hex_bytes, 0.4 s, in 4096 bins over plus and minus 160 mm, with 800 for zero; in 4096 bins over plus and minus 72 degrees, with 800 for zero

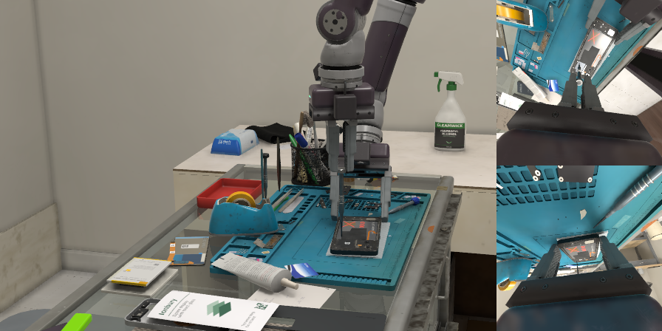R 177 462 1357, -12 80 -59, 98 0 -19, 74. L 135 344 1262, 0 100 0, 100 0 6, 14. Base. Camera 486, -1 26 96, 100 3 0

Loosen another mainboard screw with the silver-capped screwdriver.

80080080080080080046D7F88067E17FE801956FFF800800800
